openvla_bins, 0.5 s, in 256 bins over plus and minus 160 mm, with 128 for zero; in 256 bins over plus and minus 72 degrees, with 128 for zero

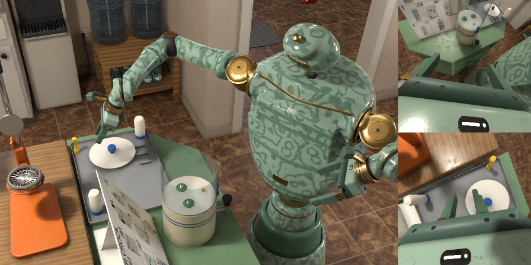R -350 13 1697, -48 74 47, -18 -61 77, 36. L 316 140 1279, -72 34 61, 33 -60 73, 110. Base. Camera 1266, 2 -76 -65

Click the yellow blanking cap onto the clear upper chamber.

58 117 183 132 159 127 84 128 128 128 128 128 128 255 128 128 128
